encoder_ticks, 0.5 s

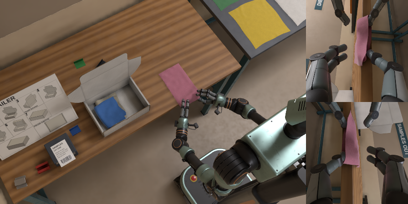R joints -14 -7 77 108 -44 -123, 471 -35 813, 76 65 -5, 7 0 100, 44, tips 0 -31 146, 12 30 146, -12 30 146. L joints -13 -3 77 110 -46 -122, 471 59 813, 75 -66 -5, -7 0 -100, 44, tips 0 31 146, 12 -30 146, -12 -30 146. Torso joints 761. Base. Camera 76 652 2476, 28 -25 -93, -56 -83 6
1894,1970,2922,3280,1546,643,44,0,-31,146,12,30,146,-12,30,146,1899,2012,2921,3303,1529,659,44,0,31,146,12,-30,146,-12,-30,146,761,0,0,2048

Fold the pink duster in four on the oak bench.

1928,1975,2844,3328,1533,583,44,0,-31,146,12,30,146,-12,30,146,1931,2013,2844,3352,1517,592,44,0,31,146,12,-30,146,-12,-30,146,761,0,0,2048
